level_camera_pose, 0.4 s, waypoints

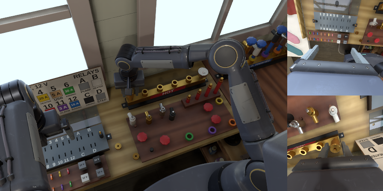R -48 807 513, 0 100 0, -99 0 -13, 42. L -252 607 225, 0 100 0, 94 0 35, 110. Base. Camera 884, 1 85 53, 100 -1 0
R488702378500600500401500487042 L437652306500600500594500535110 B500500500

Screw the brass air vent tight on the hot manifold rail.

R488702378500600500401500487031
